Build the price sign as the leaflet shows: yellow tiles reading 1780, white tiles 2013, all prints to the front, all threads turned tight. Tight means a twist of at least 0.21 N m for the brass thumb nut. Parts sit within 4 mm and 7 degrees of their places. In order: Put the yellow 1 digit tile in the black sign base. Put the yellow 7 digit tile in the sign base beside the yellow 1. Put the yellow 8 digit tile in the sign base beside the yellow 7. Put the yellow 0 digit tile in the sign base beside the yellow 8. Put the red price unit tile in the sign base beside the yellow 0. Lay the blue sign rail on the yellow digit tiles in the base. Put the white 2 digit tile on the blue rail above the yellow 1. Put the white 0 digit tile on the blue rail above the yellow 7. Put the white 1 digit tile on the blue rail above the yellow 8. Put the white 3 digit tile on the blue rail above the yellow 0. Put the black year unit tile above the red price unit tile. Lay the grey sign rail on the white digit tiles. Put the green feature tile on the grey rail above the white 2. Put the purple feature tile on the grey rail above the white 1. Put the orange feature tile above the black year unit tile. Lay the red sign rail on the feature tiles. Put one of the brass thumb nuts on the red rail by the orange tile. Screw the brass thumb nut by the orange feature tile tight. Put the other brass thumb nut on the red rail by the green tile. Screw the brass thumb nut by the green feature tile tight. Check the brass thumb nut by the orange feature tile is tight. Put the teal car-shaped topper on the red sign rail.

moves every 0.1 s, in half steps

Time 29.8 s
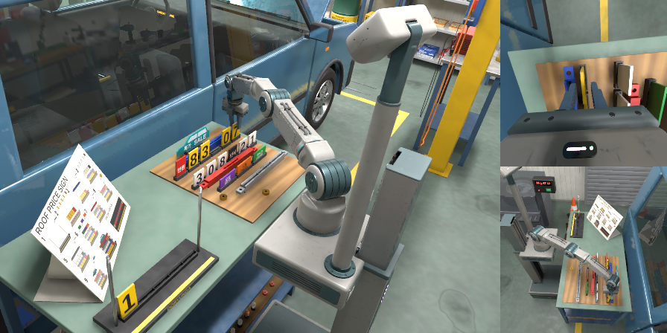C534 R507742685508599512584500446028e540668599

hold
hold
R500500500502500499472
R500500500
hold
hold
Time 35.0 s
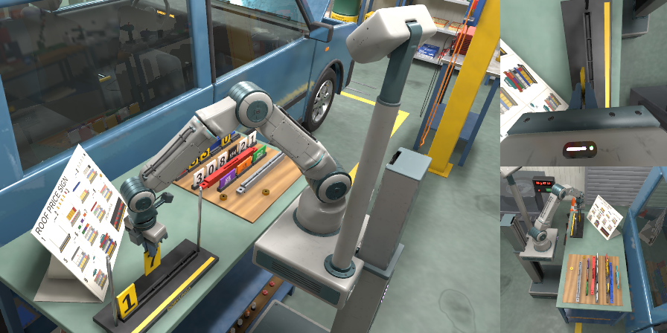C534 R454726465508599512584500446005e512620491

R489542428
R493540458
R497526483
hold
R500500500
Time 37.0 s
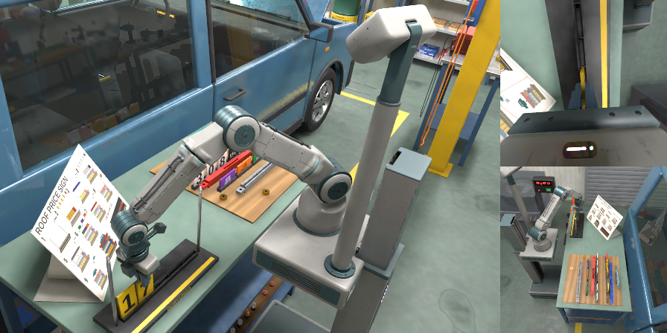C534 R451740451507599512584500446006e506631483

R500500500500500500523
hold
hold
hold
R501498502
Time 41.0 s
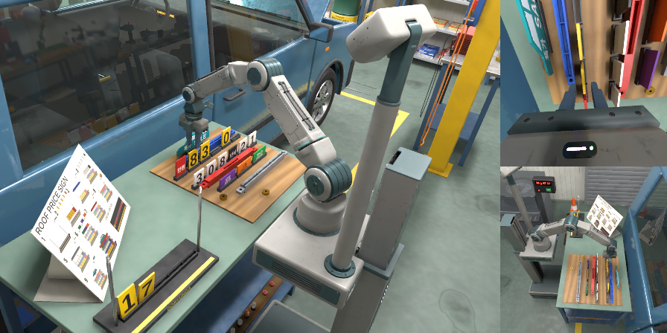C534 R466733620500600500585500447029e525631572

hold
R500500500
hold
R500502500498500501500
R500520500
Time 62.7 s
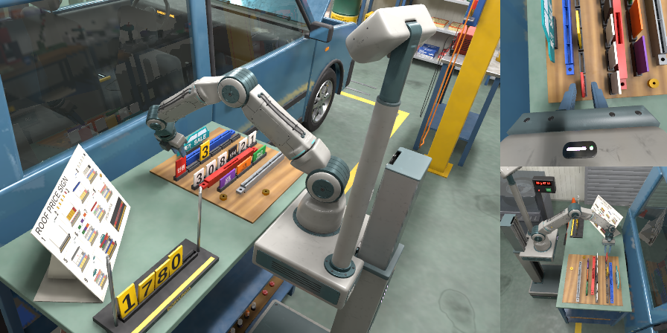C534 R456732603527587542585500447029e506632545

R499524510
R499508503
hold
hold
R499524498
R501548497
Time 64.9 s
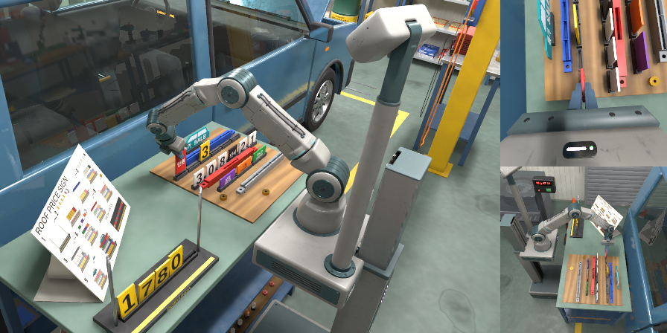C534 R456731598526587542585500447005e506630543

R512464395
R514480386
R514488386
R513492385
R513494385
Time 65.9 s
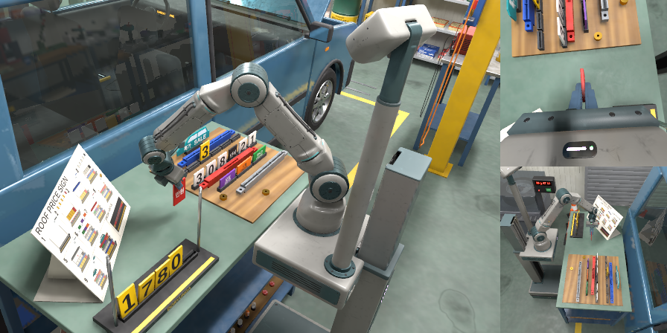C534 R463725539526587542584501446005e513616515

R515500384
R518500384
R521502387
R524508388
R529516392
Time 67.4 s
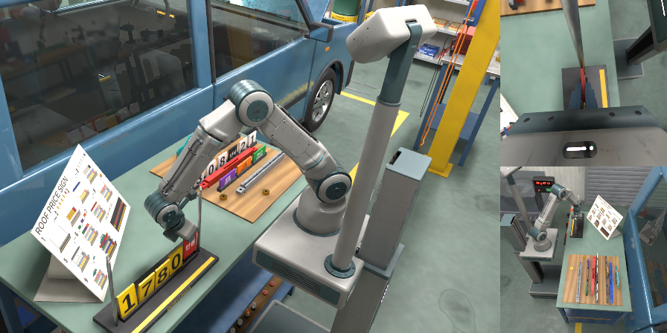C534 R477735491527587542584500446005e513618493

R496508493
R497510495
R499512498
R500512500
R501510502
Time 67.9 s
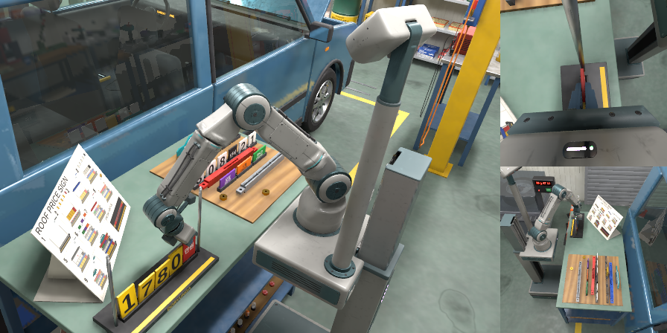C534 R477738490527587542584500446006e512620492

R501510502
R501510502
R500512500
R500510500
hold
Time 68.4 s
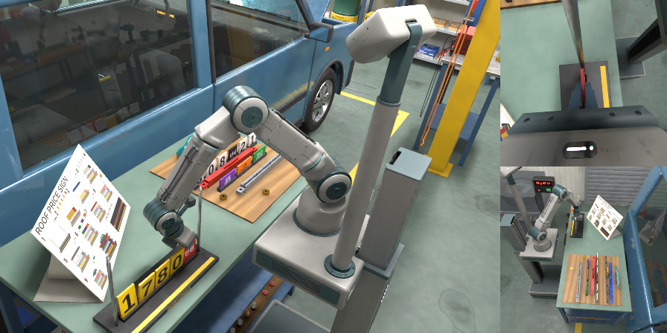C534 R477740490527587542584500446006e510622492

hold
R500502500500500500522
hold
hold
hold
R500496500
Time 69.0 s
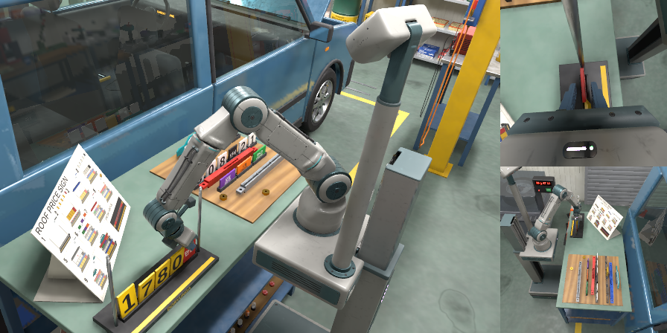C534 R477740490527587542584500446028e510622492

R500478500
R499456503500500500504
R487434519
R474426535
R460440564497500502500
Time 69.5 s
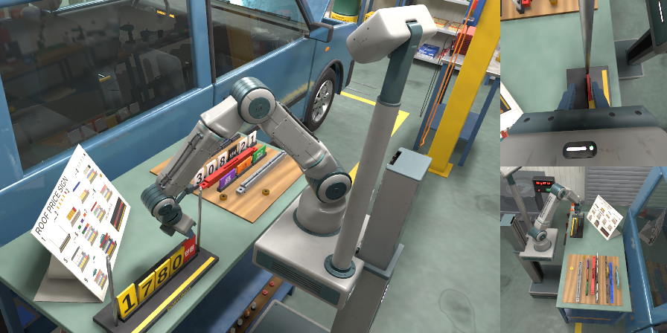C534 R474728494526587542584500446032e515616496

R455464587495500503500e510482542
R461482607493500504500
R473492611493500504500
R486498614491500505500
R496500615492500507500
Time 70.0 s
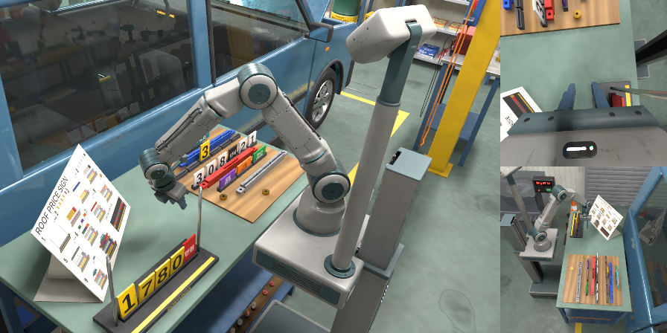C534 R466723520524590536584500446032e517612509

R500502615491500508500
R505502614491500508500
R508504615490502506500
R509502614490502506500
R511504613490500506500
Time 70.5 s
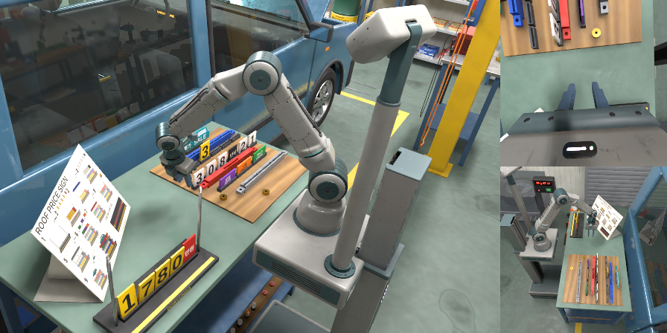C534 R467724550518594528584500445032e521610524

R511504613491500508500
R511504613491500508500
R508504612491500508500
R509504614489500509500
R511504613488500507500
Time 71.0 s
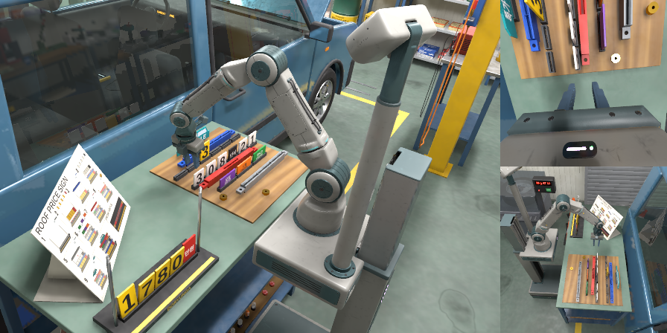C534 R470725579512597519584500445032e525611541

R511504613490500506500
R511504613491500508500
R511504613491500508500
R512504615491500508500
R509504614492500507500
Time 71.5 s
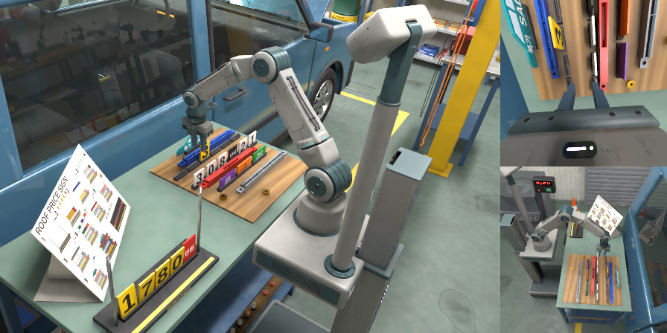C534 R474726609506599510584500445032e529619561

R511506613492502507500
R511508613492502507500
R511510613491500505500
R511516613493500504500
R509524610494500506500
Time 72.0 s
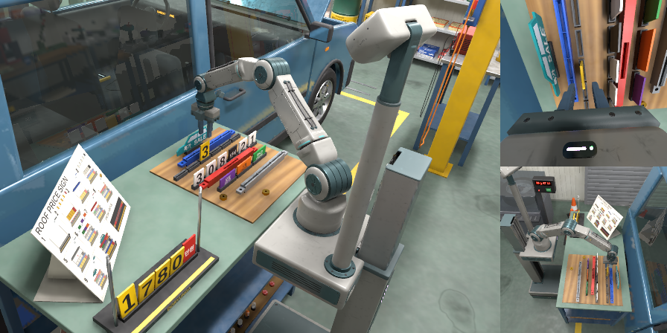C534 R477727636502600503584500445032e531634579

R509538601
R506550588499500503500
R503552558
R502546531
R501526511
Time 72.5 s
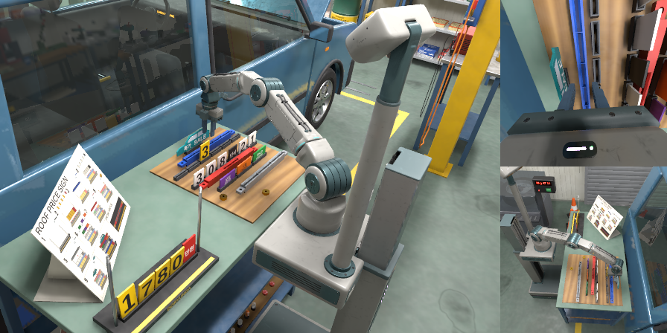C534 R479739658500600500583500445032e530656591

R499510503
hold
R500500500
R500502500
R500518500
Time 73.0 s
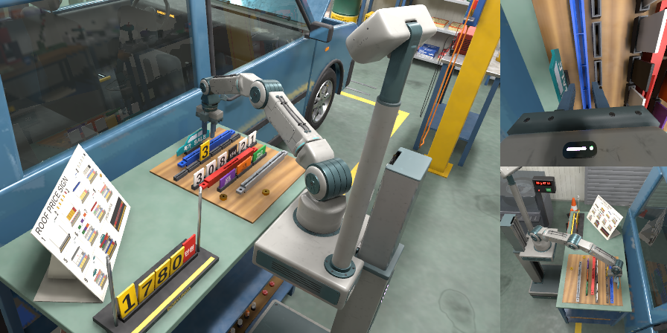C534 R479741658499600501583501445032e530657591

R498536501
R498558501
R500568500
R502556499
R500534500
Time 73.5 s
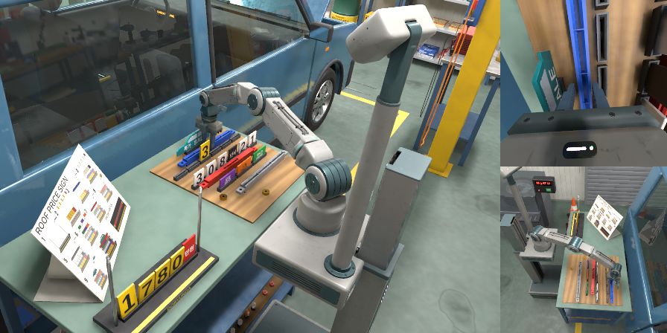C534 R479755658500600501583501445032e529664593

R500514500
hold
R500500500
R500500500500498500468
hold
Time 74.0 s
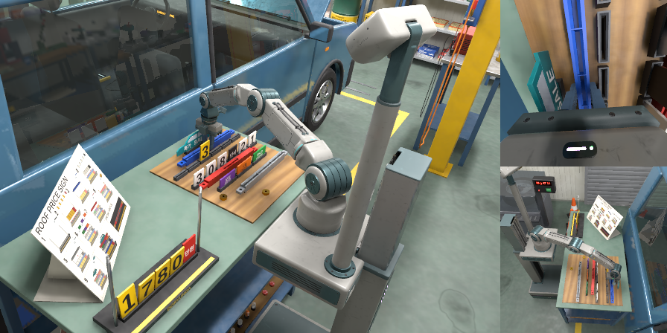C534 R478756658500600501584501445024e529666593

R498500501500500500500
hold
hold
hold
R502474499
R501444497
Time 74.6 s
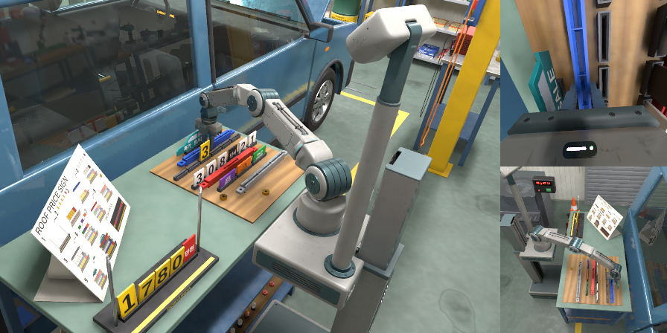C534 R478755658500600500584501445024e529665593

R493412492
R486400480
R478402457
R475414436
R478432416
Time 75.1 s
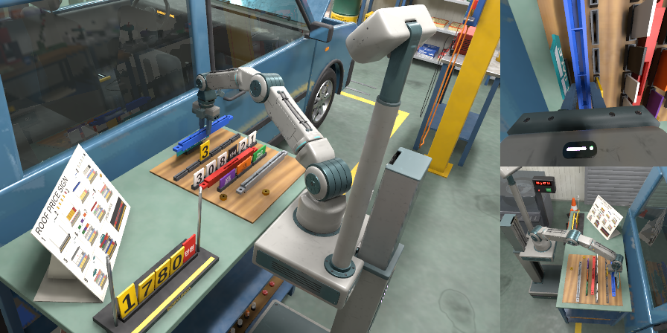C534 R475732650499600501584501445024e530647586

R483446404
R488456397e502414439
R490458393
R492462392
R492464392
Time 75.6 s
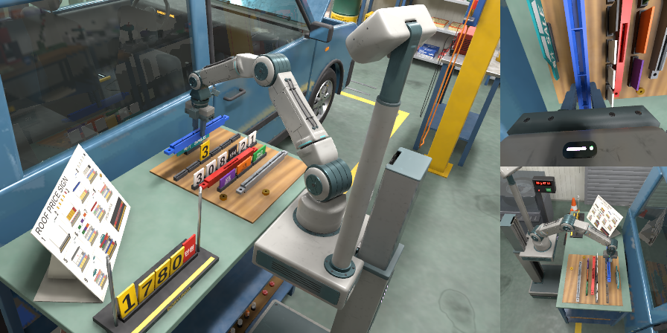C534 R471721627499600501584501445024e531625571

R492466392
R494466391
R494468391
R494468391
R494468391
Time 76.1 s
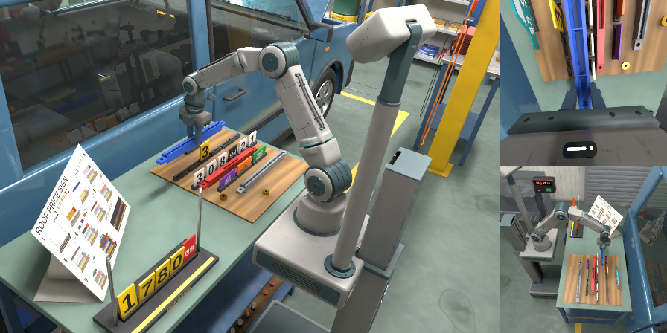C534 R469713598499600501584501445024e534611555

R494466391
R494466391
R494468391
R494470391
R494468391
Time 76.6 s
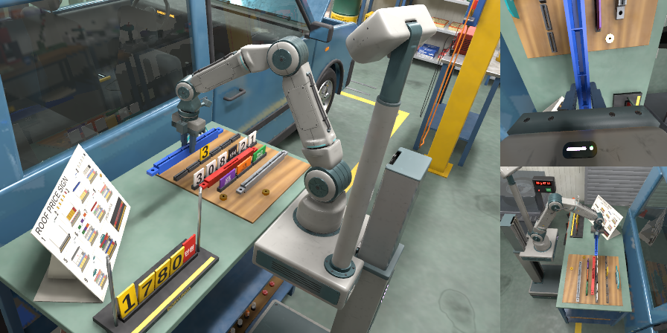C534 R467704567499600501584501445024e539603540

R495468393
R495468393
R494468391
R494468391
R494468391500498500500
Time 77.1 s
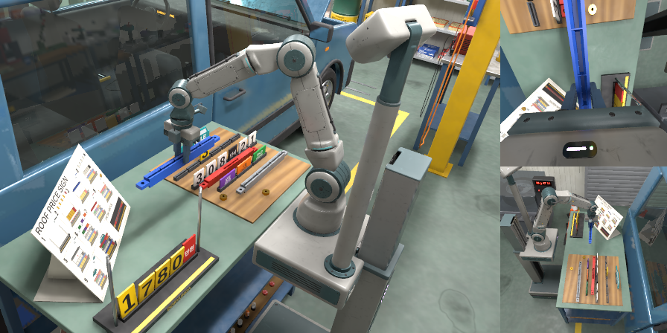C534 R465696538499600501584501445024e543598528

R494470391
R494468391
R492468392
R492470392
R494470391
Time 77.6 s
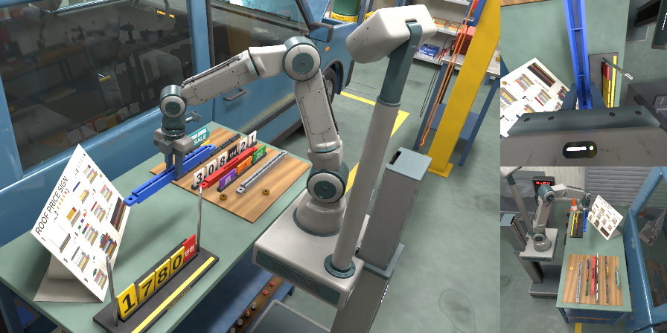C534 R463689510499600501584501446024e543597520

R494472391
R495472390
R494476391
R495480390
R495494390
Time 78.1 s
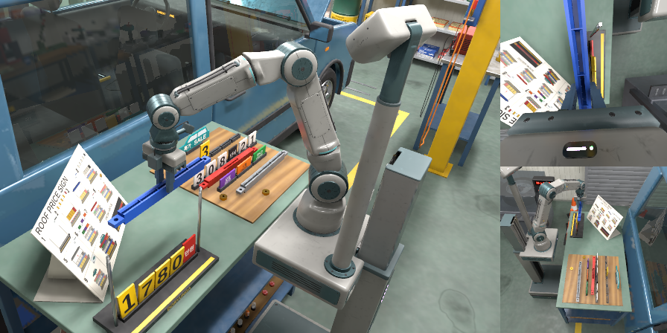C534 R461682482500600501584501446024e539598513

R497508396
R496526424
R499536457
R500526484
R501508497498500501500
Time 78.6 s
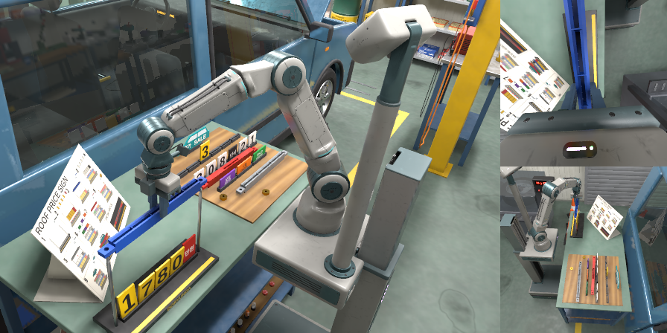C534 R460688464500600500584501446024e532602507

hold
hold
hold
hold
R500502500
R500506500
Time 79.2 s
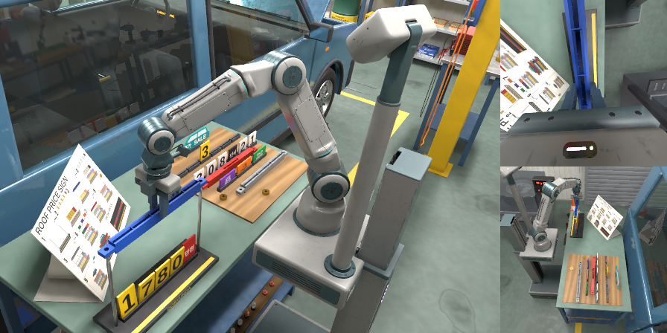C534 R460688464499600500584501446024e532602507

R500510500
R500510500
R501510502
R501512502
R500512500
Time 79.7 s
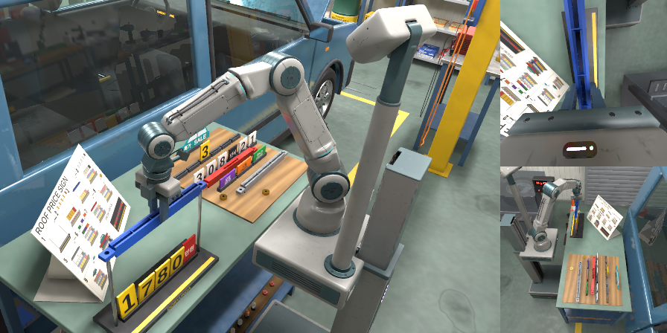C534 R460691465499600500584501446024e531603507

R500510500
R500506500
hold
hold
hold
R502510499
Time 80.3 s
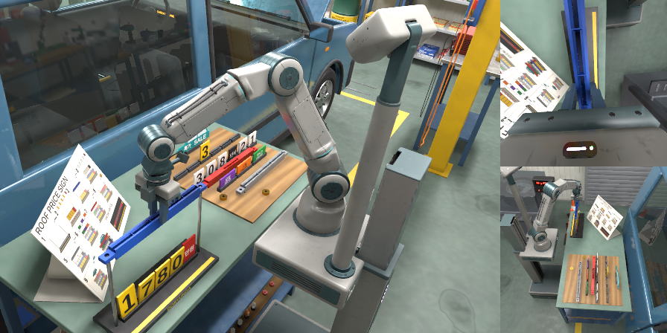C534 R460693464499600500584501446024e530603507

R502522499
R501532502
R500540500
R500558500
R500576500
